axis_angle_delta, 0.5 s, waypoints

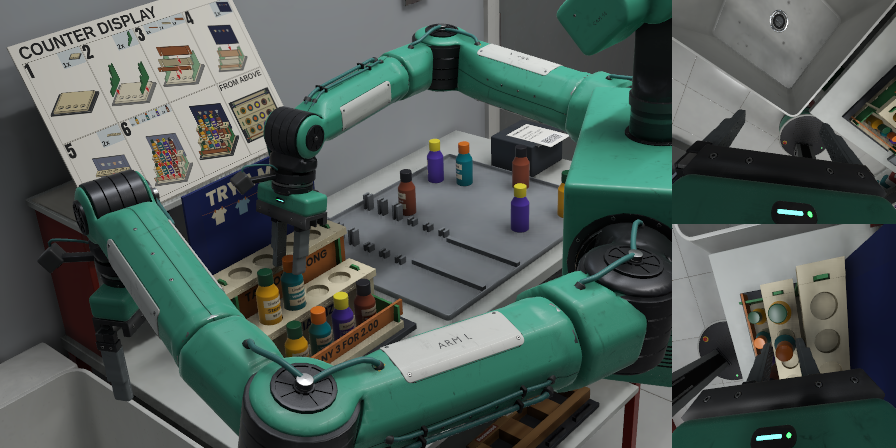R 592 -46 175, 8 18 -98, 90 -43 -1, 34. L 617 344 259, 0 0 -100, 0 -100 0, 110. Base. Camera 35 1181 939, 32 -83 -46, -94 -32 -8

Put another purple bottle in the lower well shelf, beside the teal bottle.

right position: -0.4 -0.8 2.3; rotation: -0.20 0.98 0.02 0.2
left position: 0.0 0.0 0.0; rotation: 0.64 -0.77 -0.03 0.1
base: 0.0 0.0 0.0
